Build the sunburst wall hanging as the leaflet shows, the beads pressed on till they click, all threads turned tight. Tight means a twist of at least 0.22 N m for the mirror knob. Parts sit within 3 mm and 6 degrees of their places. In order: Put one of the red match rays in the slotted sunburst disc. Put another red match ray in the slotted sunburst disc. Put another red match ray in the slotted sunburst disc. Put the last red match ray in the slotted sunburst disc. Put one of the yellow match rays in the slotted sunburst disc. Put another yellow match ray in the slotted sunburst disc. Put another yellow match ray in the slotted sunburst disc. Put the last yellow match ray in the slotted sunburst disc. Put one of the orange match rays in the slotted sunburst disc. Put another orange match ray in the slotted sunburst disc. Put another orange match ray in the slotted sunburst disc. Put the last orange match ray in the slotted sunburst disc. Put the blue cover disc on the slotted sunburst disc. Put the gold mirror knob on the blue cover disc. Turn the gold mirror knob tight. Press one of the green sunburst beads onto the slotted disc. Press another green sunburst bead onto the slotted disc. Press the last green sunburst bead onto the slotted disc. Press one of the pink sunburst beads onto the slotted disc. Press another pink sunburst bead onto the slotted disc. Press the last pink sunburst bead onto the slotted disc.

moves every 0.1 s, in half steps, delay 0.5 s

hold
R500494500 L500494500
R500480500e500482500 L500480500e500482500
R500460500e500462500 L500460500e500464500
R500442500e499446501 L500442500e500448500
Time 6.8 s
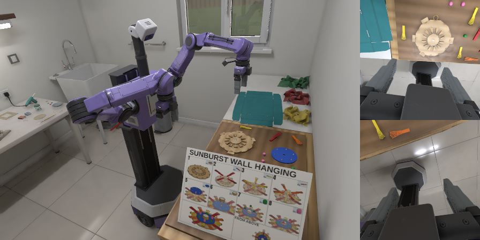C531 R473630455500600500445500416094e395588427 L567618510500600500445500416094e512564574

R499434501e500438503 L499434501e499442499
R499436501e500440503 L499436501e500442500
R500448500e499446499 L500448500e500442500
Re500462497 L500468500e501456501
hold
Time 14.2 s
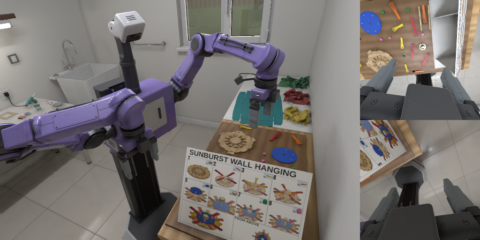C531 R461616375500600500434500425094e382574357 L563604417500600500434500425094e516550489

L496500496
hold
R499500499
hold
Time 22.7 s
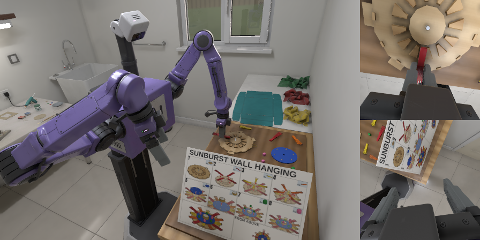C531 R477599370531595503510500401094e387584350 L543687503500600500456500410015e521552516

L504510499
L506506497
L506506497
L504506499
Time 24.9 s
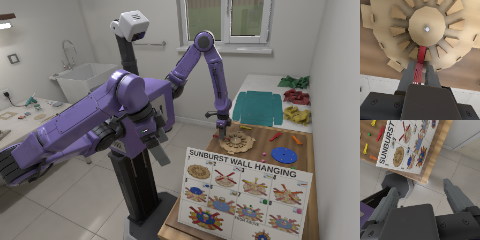C531 R477599370531595503510500401094e387584350 L543686501500600500455500411028e520551515

L452500326499538501500
L450500324499540501500
L449500323499540501500
L449502323499540501500
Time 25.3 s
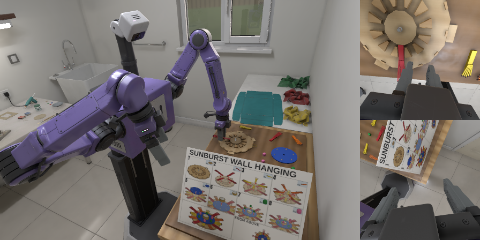C531 R477599370531595503510500401094e387584350 L539683486500600501444501417030e517550508

L450502324499538501500
L454512340496536501500
L461522364496530501500
L471526399497522500500
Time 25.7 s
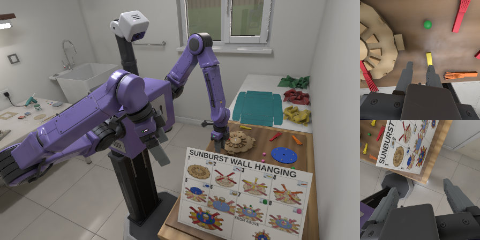C531 R477599370531595503510500401094e387584350 L532683460500600501428501430030e514553493

L481524432499516501500
L489514460
hold
hold
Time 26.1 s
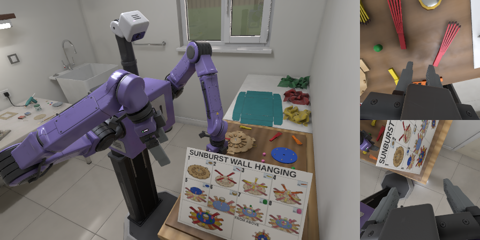C531 R477599370531595503510500401094e387584350 L524684435500600501416501445030e512559479

L500502497
hold
hold
L501512499
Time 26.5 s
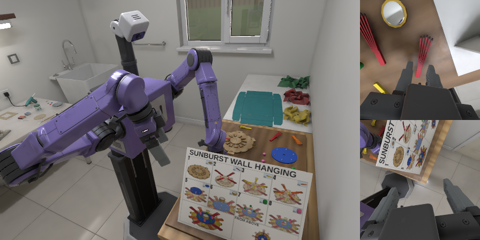C531 R477599370531595503510500401094e387584350 L522687427500600501413500451030e512563474

L504524499
L503534500
L503536500
L501528499499500499500
L500518500499500499470
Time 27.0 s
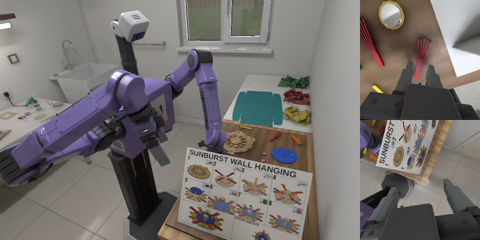C531 R477599370531595503510500401094e387584350 L522687426500600500413500451030e512564473

hold
hold
hold
hold
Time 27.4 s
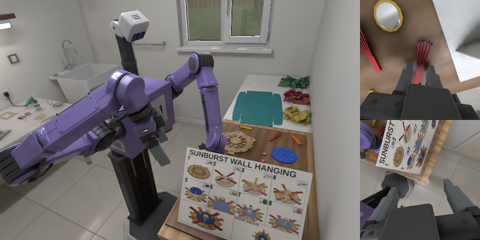C531 R477599370531595503510500401094e387584350 L522692426500600500413500451030e513567471

hold
L500490500
L500474503
L504448510500506500500
L511432523500512500500e510456555
L527440544500524500500
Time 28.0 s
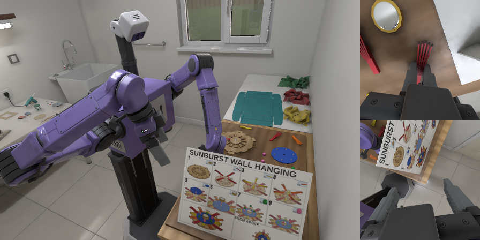C531 R477599370531595503510500401094e387584350 L522693426500600499413500451015e513567470

L539460568501536501500
L556480597501550501500
L569492618500562500500
L577498632500570500500
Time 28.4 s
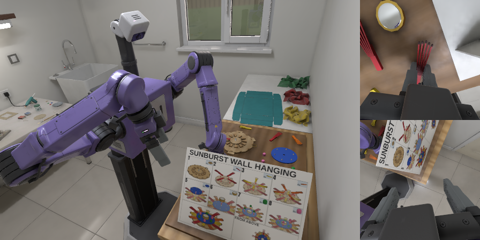C531 R477599370531595503510500401094e387584350 L523687427500600499412500453015e512563474

L578500639501574499500
L578502642501576499500
L577508640501576499500e549520643
L570518625501568499500
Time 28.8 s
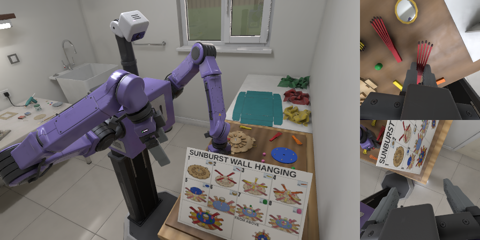C531 R477599370531595503510500401094e387584350 L530682439500600499403500475015e520559487

L560526609503558500500
L545528582503544500500
L532524555501530499500
L517516531501518499500
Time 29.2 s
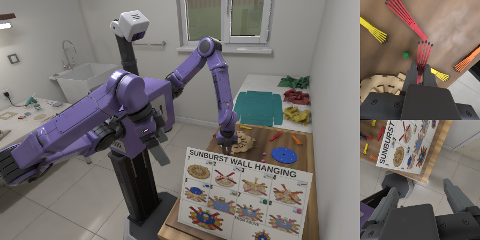C531 R477599370531595503511500401094e387584350 L543682460500600499401500514015e528559508

hold
L503502506
hold
hold
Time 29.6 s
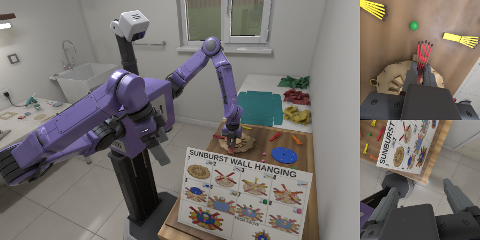C531 R477598370531595503511500401094e387584350 L551686475500600500408500540015e533564522

hold
L500508497
L499516496
L499518496
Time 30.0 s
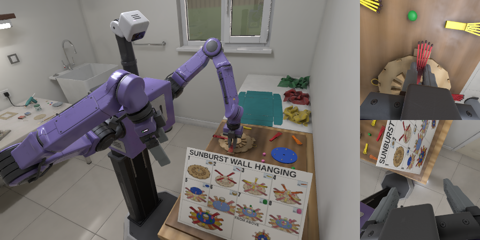C531 R477599370531595503510500401094e387584350 L552687477500600500410500544015e534565523

L500516497
L501510501
L503506506
L503504506
L503508506
hold
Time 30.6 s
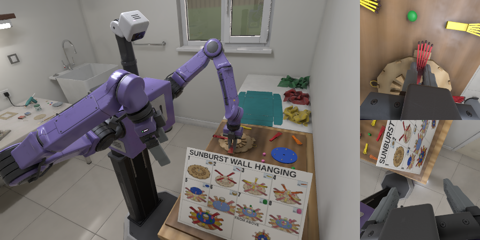C531 R477599370531595503510500401094e387584350 L552689476500600500410500544015e535566522

L501506501500500500511
hold
L500502500
hold
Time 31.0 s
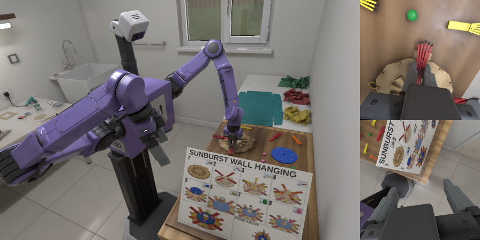C531 R477599370531595503510500401094e387584350 L552690477500600500410500544015e535566522

hold
hold
hold
hold
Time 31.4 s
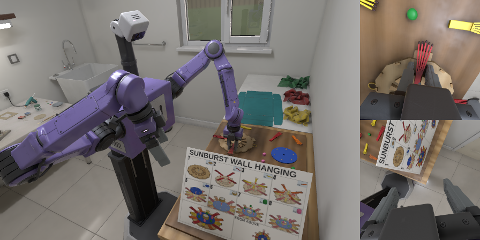C531 R477599370531595503510500401094e387584350 L552691477500600500410500544026e535567521

L500486500
L499472499
L499458490500492500500
L497452477500480500504e482478507
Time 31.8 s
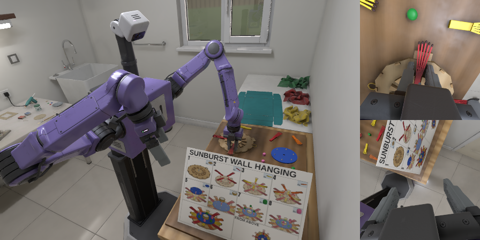C531 R477599370531595503510500401094e387584350 L552691477500600500410500544026e535567521

L495460455500458500500
L492474429500436500500
L489486401500408500500
L487494375500388500500
L482498360500374500500
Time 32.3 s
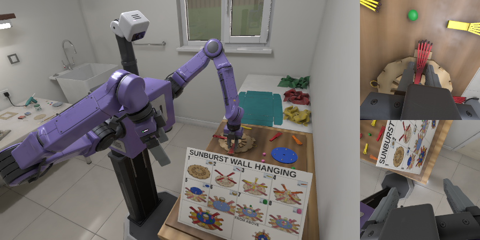C531 R477599370531595503510500401094e387584350 L552687476500600500409500542028e533564523

L481502356499370501500
L482512368499380501500
L484524387497398500500
L489526415497424500500
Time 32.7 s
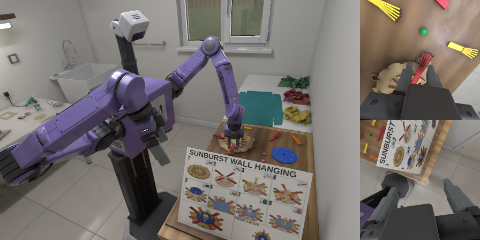C531 R477598370531595503510500401094e387584350 L551683468500600500401500516030e531562515

L493524442499448499500
L496514467500470500500
L497508486500484500500
hold
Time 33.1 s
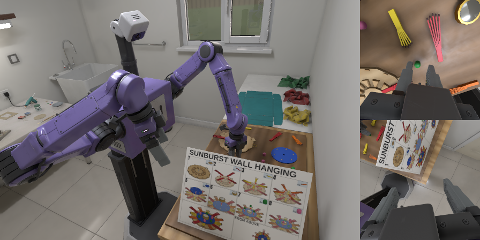C531 R477599370531595503510500401094e387584350 L548683444500600501416500445030e524563488

hold
hold
hold
hold
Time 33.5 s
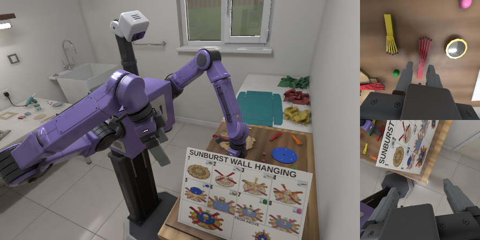C531 R477599370531595503510500401094e387584350 L547687435500600501435500424030e521566480

L500512500
L500524500
L500534500
L500536500
L500528500
L501518501500500500470
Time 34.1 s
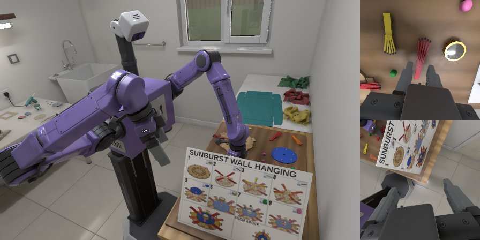C531 R477599370531595503510500401094e387584350 L547687435500600500437500422030e522566480

hold
hold
hold
hold
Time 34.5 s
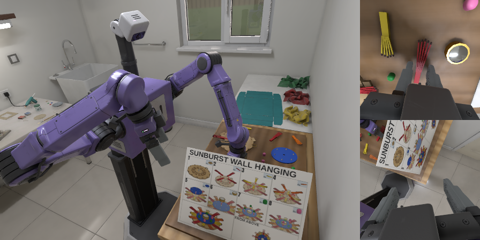C531 R477599370531595503510500401094e387584350 L547692435500600500437500422030e523570478

hold
L500488500
L501472501
L507448510500498500500e496466533
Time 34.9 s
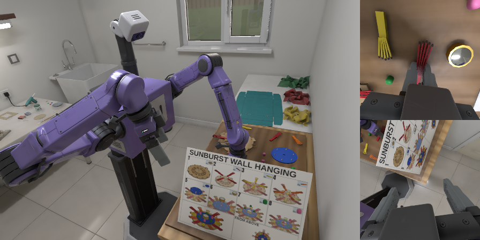C531 R477599370531595503510500401094e387584350 L547693435500600500437500423015e523570477

L513432521500496500500
L525440545500494500500
L541460570500492500500
L557482598500488500500
L571494618500484500500
L580498632500482500500
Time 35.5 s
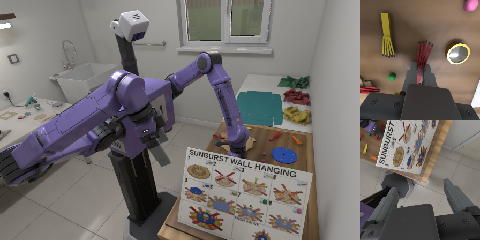C531 R477599370531595503511500401094e387584350 L548687436500600500437500422015e522566481

L583500641500482500500
L583502643500482500500
L583506641500482500500
L576518628503484500500
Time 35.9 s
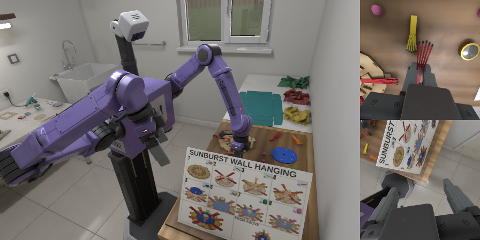C531 R477599370531595503511500401094e387584350 L556682448500600500442500419015e525562491

L564526608503486500500e531526562
L548528582
L532524555501494499500
L518514533
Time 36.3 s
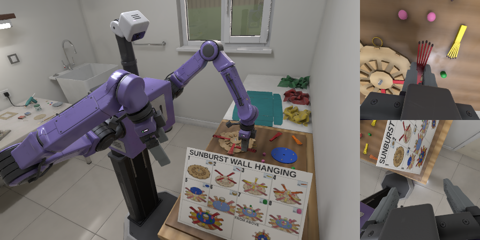C531 R477599370531595503511500401094e387584350 L569682469500600499450499413015e530562505

hold
L503502506500498500500
hold
hold
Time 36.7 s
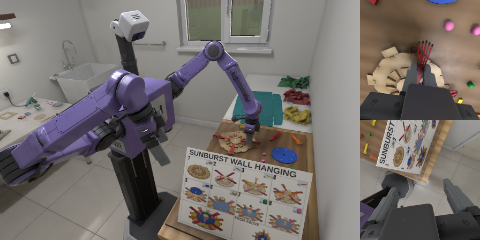C531 R477599370531595503511500401094e387584350 L577686483499600500455500411015e534565512

hold
L501508499
L503516497500498500500
L503520497
L501516499
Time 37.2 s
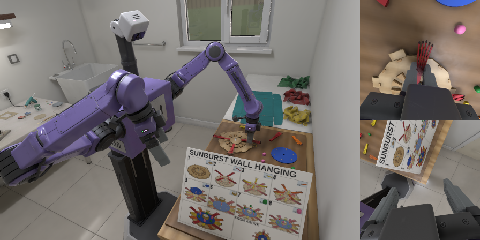C531 R477599370531595503510500401094e387584350 L579687486500600500456500410015e535566514

L499510501
L494506503
L493506504
L494508503
L499508501
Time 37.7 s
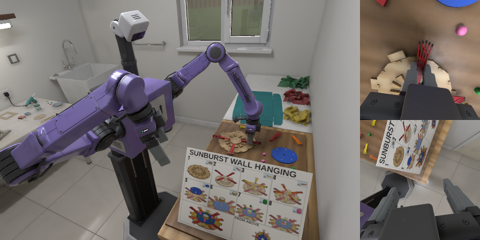C531 R477599370531595503510500401094e387584350 L579689486500600500457500410015e536568513

L500506500500500500511
hold
hold
hold
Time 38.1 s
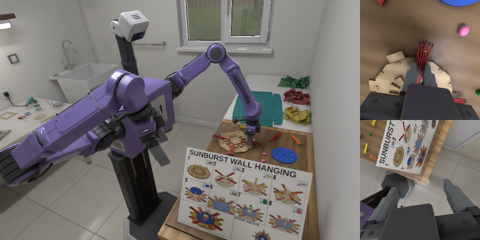C531 R477599370531595503510500401094e387584350 L578690486500600500457500410015e536568513

hold
hold
L500486500
L503472500
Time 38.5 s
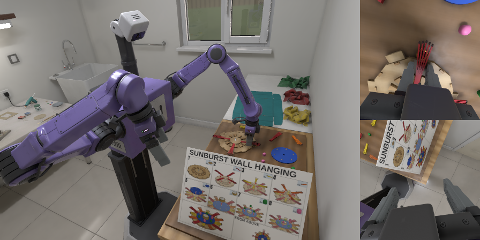C531 R477599370531595503510500401094e387584350 L578691486500600500457500410026e537569513

L510456504500492500500
L521450507500484500504
L545458514500466500500
L569474522500448500500
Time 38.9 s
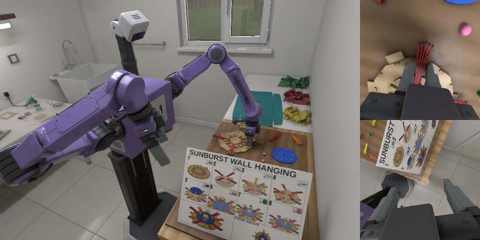C531 R477599370531595503510500401094e387584350 L578691486500600500457500410026e536569513

L597488530500426500500
L620496539500408500500
L633500543500398500500
L637502545500394500500
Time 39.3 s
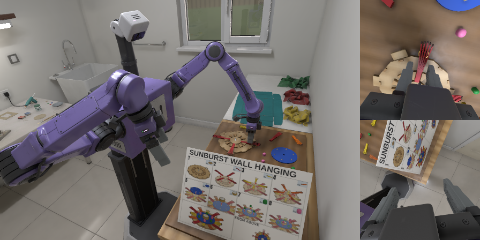C531 R477599370531595503510500401094e387584350 L581684487500600500463500407030e534565514

L624512540500404500500
L607522535499418499500
L579526526500438497500
L555524519500458497500
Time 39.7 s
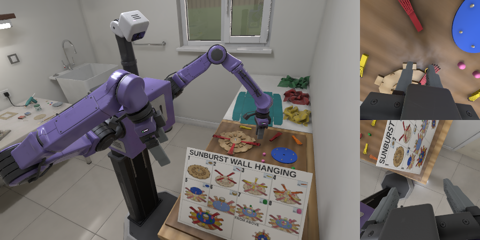C531 R477599370531595503510500401094e387584350 L597683492499600500506500400030e539572512

L531514509501476499500
L516508504
hold
hold
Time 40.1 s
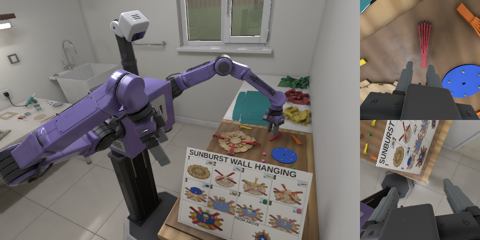C531 R477599370531595503510500401094e387584350 L614685497499600500547500412030e544583510

hold
hold
L500512500
L500524500
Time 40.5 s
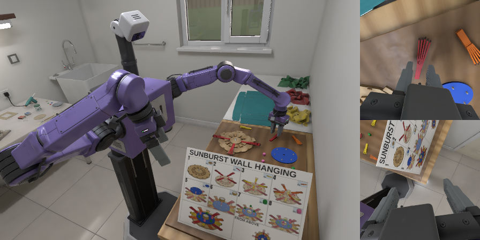C531 R477599370531595503510500401094e387584350 L619687498499600500560500420030e547591509

L500534500
L500536500
L500528500
L500518500499500499470
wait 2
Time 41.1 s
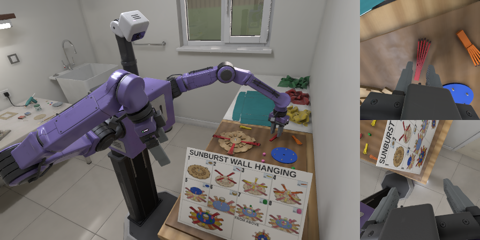C531 R477599370531595503510500401094e387584350 L619689498500600500559500420030e547593509

hold
hold
hold
L499488501
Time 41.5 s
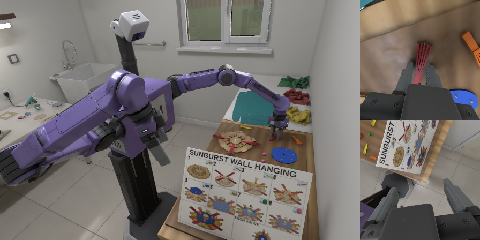C531 R477599370531595503510500401094e387584350 L619693498500600500560500420016e548596508

L497474503
L487448504500496500500
L473432507500492500500
L445438512500484500500
L415458522501476501500
L380478532501468501500e449390517
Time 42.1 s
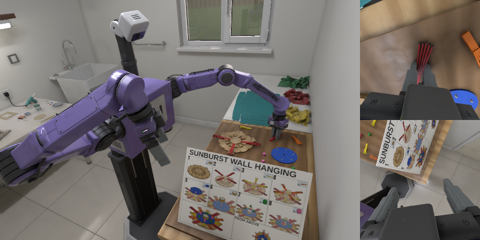C531 R477599370531595503510500401094e387584350 L619693498500600500559500420015e548595508

L354492540501460501500
L334498546499454501500
L327504547499452501500
L340514543499456501500
